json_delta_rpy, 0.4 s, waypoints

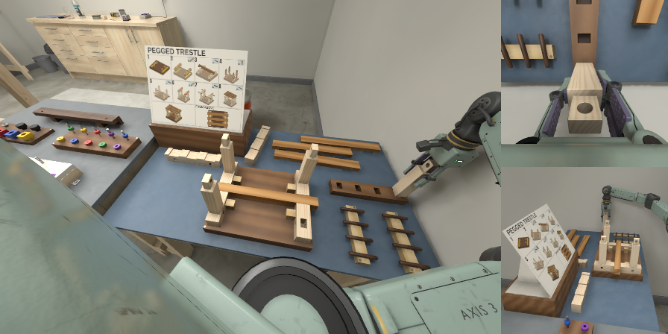R 809 -257 132, 0 0 -100, 94 35 0, 40. Base. Head 31 49. Camera 223 41 574, 56 34 -75, 52 -85 0

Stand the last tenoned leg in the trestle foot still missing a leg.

{"arm": {"position": {"x": 0.5, "y": 0.2, "z": 59.2}, "grip": 0.24}, "base": {"forward": -0.1, "left": 0.1, "turn_left": 0.0}}
